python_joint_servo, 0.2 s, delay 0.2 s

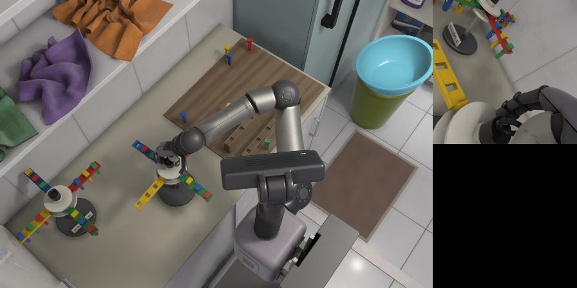R joints 139 41 60 122 92 56 -120, 446 -24 1010, -2 0 -100, 94 35 -2, 37, tips 13 15 105, 20 64 106, 5 64 105, -9 34 56. Torso joints 701. Base. Camera -102 329 2282, 32 -35 -88, -78 -63 -4
arm.servo_j([2.425, 0.717, 1.048, 2.127, 1.610, 0.972, -2.096])
arm.gripper.move(0.037)
arm.move_thumb(0.013, 0.015, 0.105)
arm.move_index(0.020, 0.064, 0.106)
arm.move_middle(0.005, 0.064, 0.105)
arm.move_ring(-0.009, 0.034, 0.056)
torso.move(0.701)
base.move(0.000, 0.000, 0.000)

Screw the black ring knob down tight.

arm.servo_j([2.309, 0.828, 1.122, 2.064, 1.805, 0.866, -2.722])
arm.gripper.move(0.022)
arm.move_thumb(0.013, 0.019, 0.105)
arm.move_index(0.020, 0.054, 0.106)
arm.move_middle(0.005, 0.055, 0.105)
